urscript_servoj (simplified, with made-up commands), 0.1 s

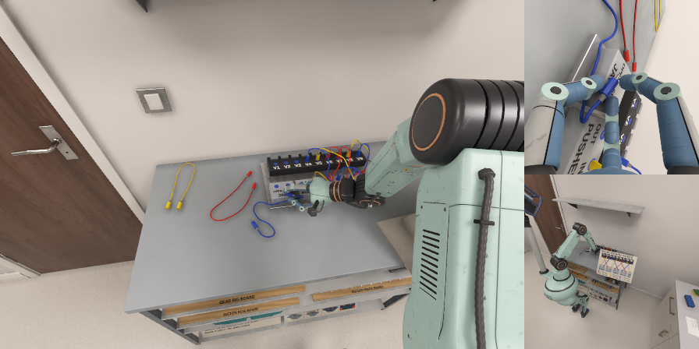R joints 16 36 116 93 56 -119, 508 57 919, 45 72 -53, 73 5 68, 22, tips 0 -19 147, 17 9 147, -17 10 146. Torso joints 274. Base. Camera 52 202 1523, 67 -7 -74, -10 -99 0
servoj([0.2788, 0.6226, 2.0331, 1.6289, 0.9831, -2.0824])
rq_move(215)
set_thumb([0.000, -0.019, 0.147])
set_index([0.017, 0.009, 0.147])
set_middle([-0.017, 0.010, 0.146])
set_torso([0.274])
set_base([0.000, 0.000, 0.0000])

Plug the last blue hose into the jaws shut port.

servoj([0.3410, 0.7823, 1.9042, 1.5362, 1.2636, -2.2059])
rq_move(214)
set_index([0.017, 0.010, 0.147])
set_middle([-0.018, 0.009, 0.147])
